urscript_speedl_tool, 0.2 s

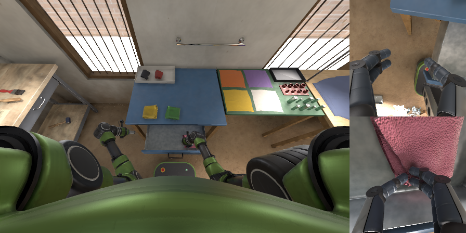R 114 1034 244, 12 99 0, 99 -12 2, 1, tips 0 -8 143, 12 11 146, -12 10 145. L -363 852 289, -10 96 25, 99 9 6, 65, tips 0 42 145, 12 -40 146, -12 -40 146. Base. Head 0 63. Camera 1705, 0 89 45, 100 0 0

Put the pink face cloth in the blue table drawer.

speedl(in_tool([0.000, -0.003, -0.023, 0.00, 0.00, 0.00]), a=5) # right
rq_move(255) # right
set_thumb([0.000, 0.000, 0.000]) # right
set_index([0.000, 0.000, 0.000]) # right
set_middle([0.000, 0.000, 0.000]) # right
speedl(in_tool([0.000, 0.000, 0.000, 0.00, 0.00, 0.00]), a=5) # left
rq_move(124) # left
set_thumb([0.000, 0.000, 0.000]) # left
set_index([0.000, 0.000, 0.000]) # left
set_middle([0.000, 0.000, 0.000]) # left
set_base([0.000, 0.000, 0.00])
set_head([0.00, 0.00])
